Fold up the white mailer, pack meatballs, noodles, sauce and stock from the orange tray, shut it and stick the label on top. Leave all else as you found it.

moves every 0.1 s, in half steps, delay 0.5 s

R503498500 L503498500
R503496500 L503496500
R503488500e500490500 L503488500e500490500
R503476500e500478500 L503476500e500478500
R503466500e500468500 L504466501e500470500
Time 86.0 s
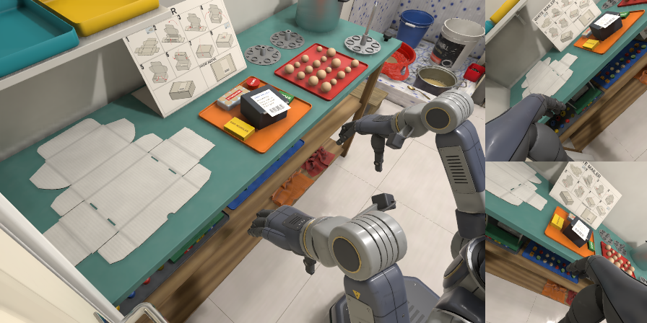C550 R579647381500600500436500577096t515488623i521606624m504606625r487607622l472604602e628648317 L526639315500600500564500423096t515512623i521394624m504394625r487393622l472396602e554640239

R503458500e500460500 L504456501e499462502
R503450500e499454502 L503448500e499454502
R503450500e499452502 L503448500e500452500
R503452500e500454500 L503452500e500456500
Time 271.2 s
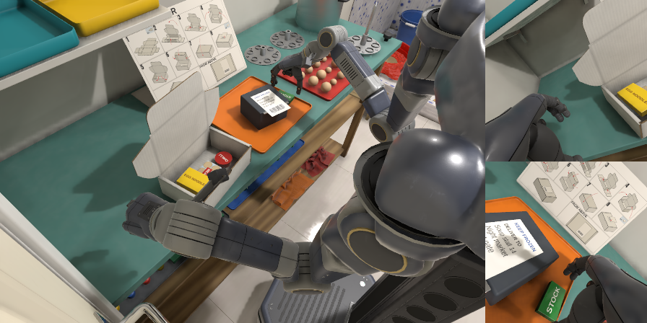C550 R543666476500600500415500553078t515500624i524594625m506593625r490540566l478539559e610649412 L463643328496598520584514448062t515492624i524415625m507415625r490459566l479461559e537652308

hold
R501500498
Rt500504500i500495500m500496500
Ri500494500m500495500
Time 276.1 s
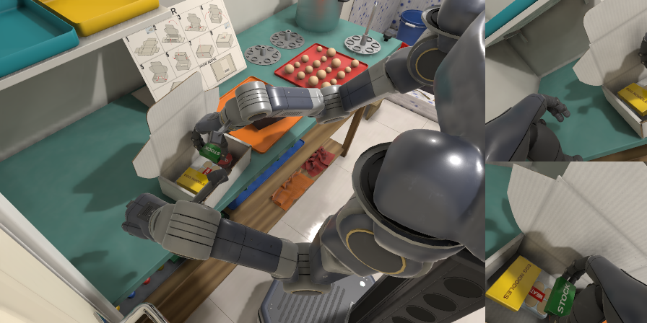C550 R483660389501600501415500553054t515510624i524579625m506580625r490542556l478542551e566639417 L463643328496598520584514448062t515492624i524415625m507415625r490459566l479461559e537652308

hold
hold
hold
hold
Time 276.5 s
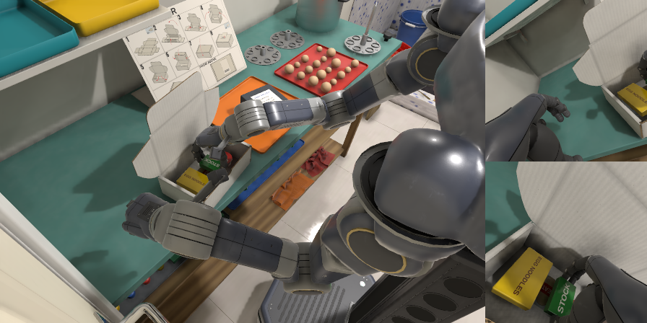C550 R483668389500600500415500553054t515510624i524579625m506580625r490542556l478542551e569641415 L463643328496598520584514448062t515492624i524415625m507415625r490459566l479461559e537652308

Rt501509500i499495500m500495499r500501500
Rt500503500i500498500m500498500
Rt500499500i500501500m500501500r500499500
Rt500498500i500502500m500502500r500499500
Rt500497500i500503500m500504500
Rt500497500i500504500m500504500
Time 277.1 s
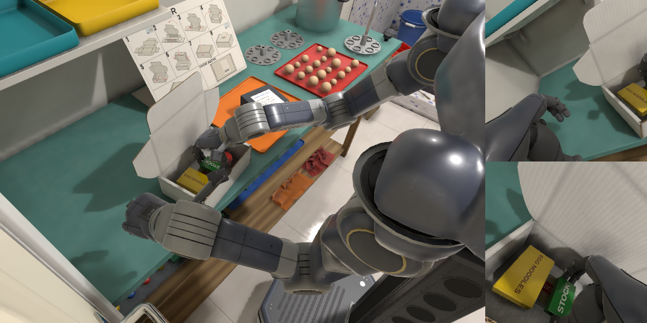C550 R483669389500600500415500553055t515510624i524579625m506580625r490542556l478542551e570642415 L463643328496598520584514448062t515492624i524415625m507415625r490459566l479461559e537652308

Rt500496500i500507500m500507500r500500503l501498502
Rt500498500m500505500r500499503l500499503
Rr500499507l500498505
Rt500501500
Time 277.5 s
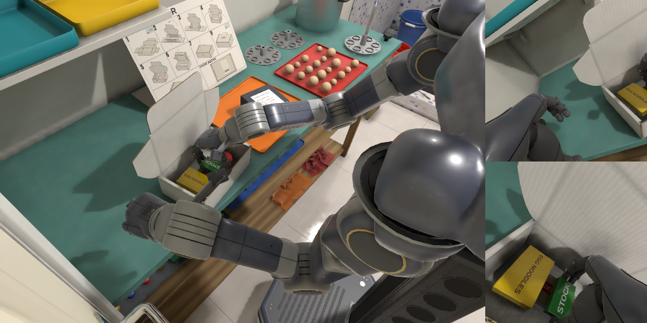C550 R483669389500600500415500553060t515507624i524581625m506582625r490542556l478542551e570642415 L463643328496598520584514448062t515492624i524415625m507415625r490459566l479461559e537652308

R502492501
R503462503r500500502l500500502
R508430506t500504500i500497500m500497500r500500503l501500503 L499500504t500504500i500496500m500495500
R521428525493502505500t500505500m500498500r500500502 L481504523500502500500t500507500i500492500m500492500
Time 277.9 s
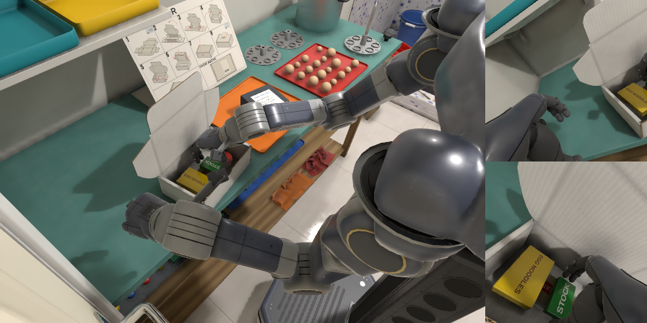C550 R483669389500600500415500553069t515504624i524588625m506588625r490541560l478540554e570642415 L463643328496598520584514448062t515492624i524415625m507415625r490459566l479461559e537652308

R536442545488506508500t500503500m500498500 L460508545502504501500
R548466565485508509500t500504500i500498500m500498500e558518517 L448510561502506501500
R552488572485508509500t500499500i499500500m500499500e576526505 L443512570502506501500
R542506563488506508500t500499500i500501500e573528490 L447512573504506501500
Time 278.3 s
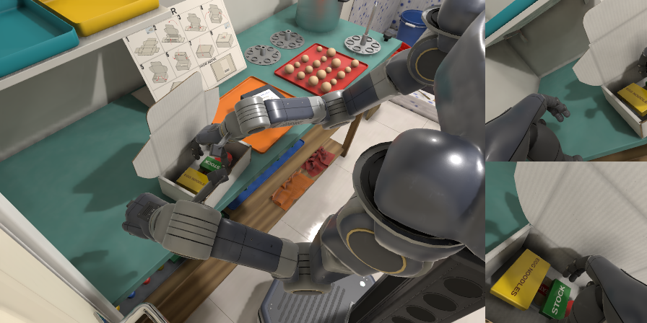C550 R484661390500600500415500553067t515505624i524588625m506588625r490540565l478539558e567640416 L463643328496598520584514448064t515493625i524414625m507414625r490459566l479461559e537652308

R527518548491506508500i500501500e558524483 L457510571504506501500
R513524531493504505500e537516484 L478506562
R500526516 L500504554
R495522509 L514500540
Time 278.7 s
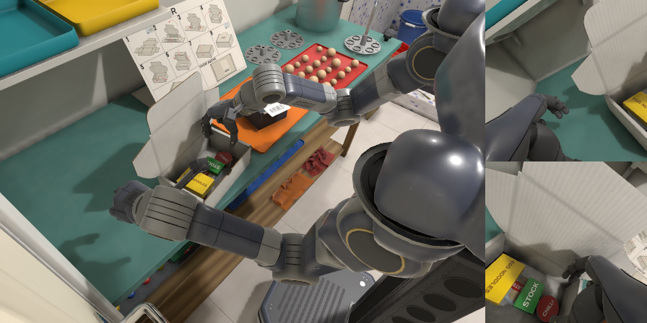C550 R493653403493599490418500557060t515510624i524585625m506585625r490540566l479539559e579644419 L451645340497598521582514445077t514499625i524407625m507407625r490459566l479461559e530650314

R496518505 L518500528
R499514502 L511500515
hold
Rt499503500 L500500500500502500500
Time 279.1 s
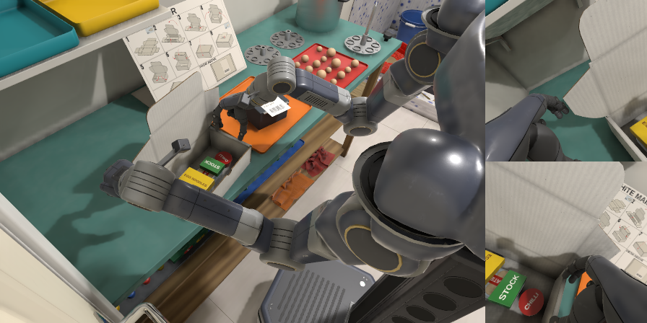C550 R495658410489598484420500559062t515508624i524586625m506585625r490540566l479539559e589648415 L445647355498597522581515443077t514499625i524407625m507407625r490459566l479461559e527647319

hold
Rt498505501 L500498500
L501498498
Rt498506501 L512498489
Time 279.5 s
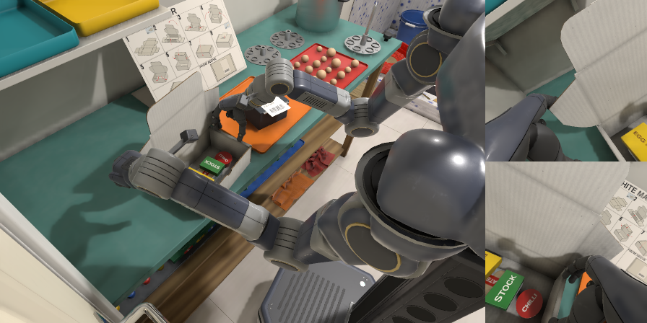C550 R495658411489598484420501559065t516506624i524586625m506585625r490540566l479539559e589647416 L448647359497597522581516443077t515499625i524407625m507407625r490459566l479461559e529648319

Rt498506500 L522498479
Rt498507500 L528500476
Rt499505500i500498500m500498500 L529500474
Rt499508500i500496500m500496499r500500498l500500498 L532500480
Rt500510500i500495500m500496499r500500497 L533502485
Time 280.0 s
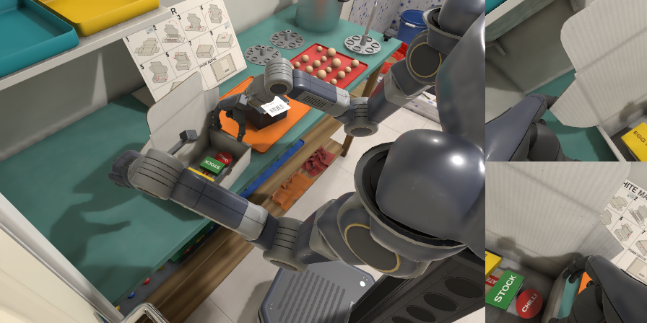C550 R495658411490598484420501560065t516506625i524586625m506585625r490540566l479539559e588647416 L448647358497597522580516442077t515499625i524407625m507407625r490459566l479461559e529648319

Rt500508500i500498500m500499500l501500497 L535502492
Rt499507500i500501500m500502500r500500497 L537502499
Rt499505500m500503500r500500497l500500498 L537502505
Rt499504500i500502500m500503500r500501498 L536502509i500501501
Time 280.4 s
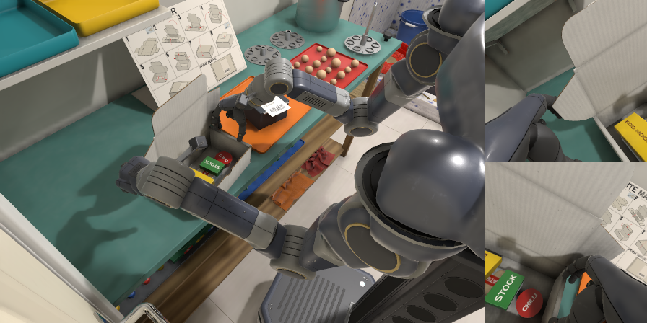C550 R495658411490598484420501560063t516507624i524585625m506584625r490540566l479539559e588647416 L454647353497597522580516442077t515499625i524406625m507407625r490459566l479461559e534651314

Ri500502500 L533500517
Rt499503500m500503500r500500501l500500501 L529498521
Rr500500502l500500502 L524498528i501501500
L519496531
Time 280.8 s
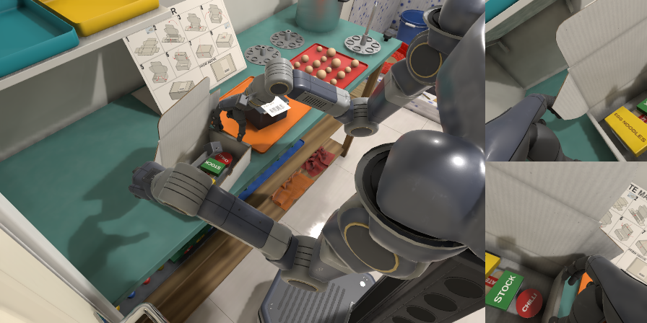C550 R495658411490598484420501559059t516507624i524582625m506581625r490540562l479540556e588647416 L462648351497597523580516443078t515499625i523406625m507407625r490459566l479461559e540653309

Rt499503500r500500502 L511498522i502500500
Rl501500501
Ri500502500
Rr500500501l500500501 Li502499500
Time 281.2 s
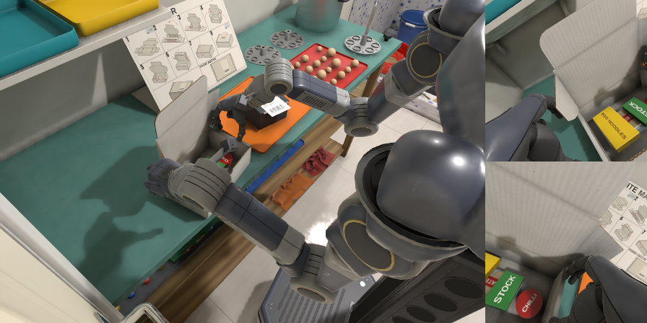C550 R495659411490598484420501559062t516507624i524583625m506583625r490541561l479539556e588647416 L468648355497597523580516443078t514499624i522407626m507407625r490459566l479461559e543653307

hold
Re509494515
R500512500e509484539 Li502499499
R500512500e510476547
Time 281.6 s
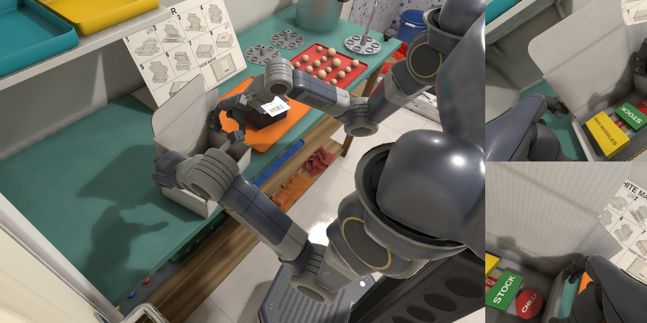C550 R495659411489598484420501559063t516506624i524583625m506584625r491541564l479539558e588647416 L470647359497597522580516443077t514499624i523407626m507407625r490459566l479461559e543653307

Re508470550
Re506466552
Re505460553
Re502454554
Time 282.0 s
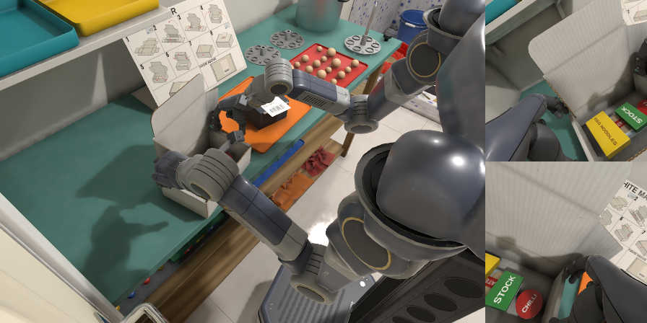C550 R494659411490598484420501559064t515506624i524585625m506585625r491541564l478539558e589645421 L470647359497597523580516443077t514499624i524407626m507407625r490459566l479461559e543653307

Re499454551
Re500470531 Li501501501
hold
hold
